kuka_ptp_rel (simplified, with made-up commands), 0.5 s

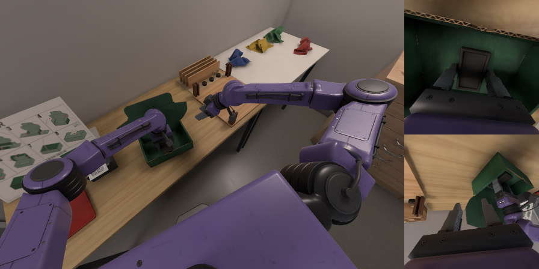R joints 109 75 55 119 -81 -39 10, 519 -229 168, 45 45 -77, -68 73 3, 46. L joints 77 4 77 64 -71 -85 88, 528 -25 18, 0 0 -100, -3 100 0, 68. Torso joints 773. Base. Camera 112 -31 695, 48 -24 -84, -45 -89 0

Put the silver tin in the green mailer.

R: PTP_REL {A1 0.11, A2 0.03, A3 0.05, A4 0.04, A5 0.13, A6 -0.15, A7 0.03}
L: PTP_REL {A1 8.07, A2 3.95, A3 2.63, A4 8.39, A5 7.61, A6 -7.83, A7 5.66}
SET_torso({t1 -0.9})
